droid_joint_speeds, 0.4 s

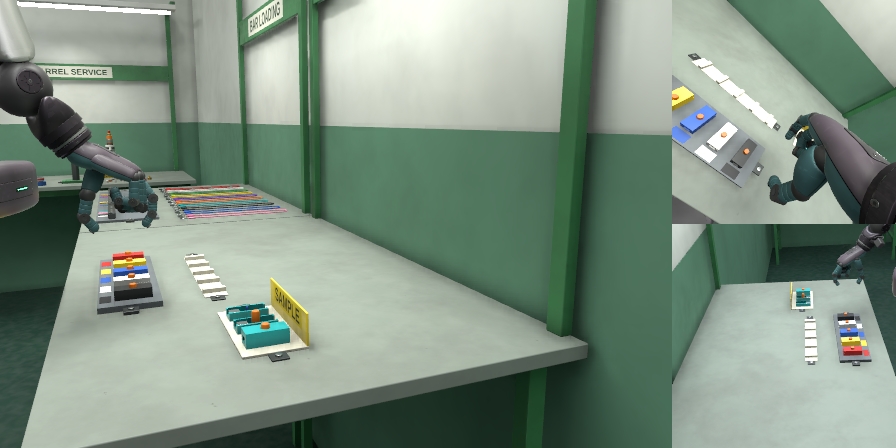R joints 11 13 7 151 -54 -24 21, 327 59 139, 0 0 -100, 86 52 1, 41, tips 15 8 118, 15 86 119, 6 44 74, -10 40 66, -21 39 59. Torso joints 744. Base. Camera 707 -776 302, -5 98 -19, 100 5 -1

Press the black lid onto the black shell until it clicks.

[0.15, 0.01, -0.06, -0.02, -0.30, -0.06, 0.12, 0.57, 0.000, 0.000, 0.000, 0.000, 0.000, 0.000, 0.000, 0.000, 0.000, 0.000, 0.000, 0.000, 0.000, 0.000, 0.000, 0.000, 0.000, 0.000, 0.000]
